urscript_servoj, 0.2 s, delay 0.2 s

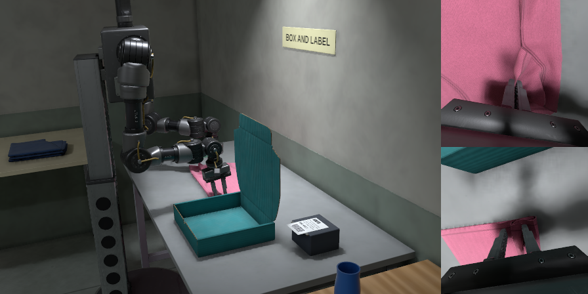R joints -10 3 -13 103 4 -85 92, 366 -200 20, 14 2 -99, -98 -14 -14, 31. L joints 4 -3 -28 89 38 -97 -119, 389 111 24, -8 -7 -99, -94 33 5, 4. Torso joints 933. Base. Camera 22 -1912 781, 19 93 -30, 98 -22 -4
servoj([-0.1738, 0.0499, -0.2326, 1.8063, 0.0684, -1.4847, 1.6005]) # right
rq_move(182) # right
servoj([0.0710, -0.0594, -0.4930, 1.5467, 0.6657, -1.7009, -2.0725]) # left
rq_move(246) # left
set_torso([0.933])
set_base([0.000, 0.000, 0.0000])

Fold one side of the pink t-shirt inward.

servoj([-0.1749, 0.0491, -0.2308, 1.8042, 0.0676, -1.4804, 1.5991]) # right
servoj([0.0497, -0.0341, -0.5222, 1.6254, 0.6831, -1.7249, -2.0382]) # left
rq_move(255) # left
set_base([0.000, 0.000, 0.0003])
